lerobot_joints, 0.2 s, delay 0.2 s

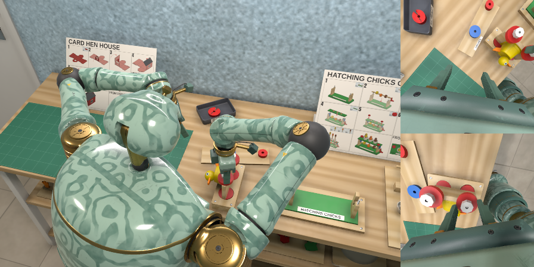R joints 119 6 -117 108 123 -71 156, 391 8 920, 0 0 -100, -67 -74 -1, 45. L joints 94 67 -84 131 -126 91 2, 431 229 971, 25 -19 -95, -59 -81 0, 68. Torso joints 289. Base. Camera -206 -477 1913, 50 49 -72, 66 -75 -5
{"right_j1.pos": 119.3, "right_j2.pos": 6.1, "right_j3.pos": -117.5, "right_j4.pos": 107.9, "right_j5.pos": 122.7, "right_j6.pos": -71.4, "right_j7.pos": 155.8, "right_grip.pos": 41, "left_j1.pos": 94.3, "left_j2.pos": 66.5, "left_j3.pos": -84.1, "left_j4.pos": 131.3, "left_j5.pos": -126.3, "left_j6.pos": 90.6, "left_j7.pos": 2.5, "left_grip.pos": 62, "t1.pos": 289.2, "forward.pos": 0.0, "left.pos": 0.0, "turn_left.pos": 0.0}

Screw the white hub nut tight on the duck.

{"right_j1.pos": 124.2, "right_j2.pos": 10.6, "right_j3.pos": -115.8, "right_j4.pos": 111.1, "right_j5.pos": 124.3, "right_j6.pos": -72.7, "right_j7.pos": 154.9, "right_grip.pos": 44, "left_j1.pos": 94.3, "left_j2.pos": 66.4, "left_j3.pos": -84.1, "left_j4.pos": 131.3, "left_j5.pos": -126.4, "left_j6.pos": 90.7, "left_j7.pos": 2.6, "left_grip.pos": 62, "t1.pos": 289.2, "forward.pos": -0.1, "left.pos": -0.2, "turn_left.pos": 0.0}
